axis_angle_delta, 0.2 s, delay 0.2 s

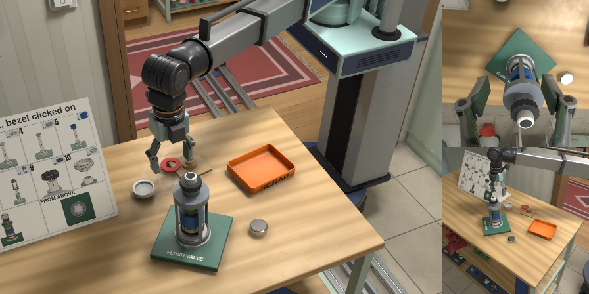R 767 477 210, 0 -1 -100, -99 -10 0, 68. Camera 1029 1316 1021, -31 -68 -66, -91 41 1

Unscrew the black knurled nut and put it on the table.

position: -1.7 5.6 3.2; rotation: 0.00 -0.01 -1.00 42.0
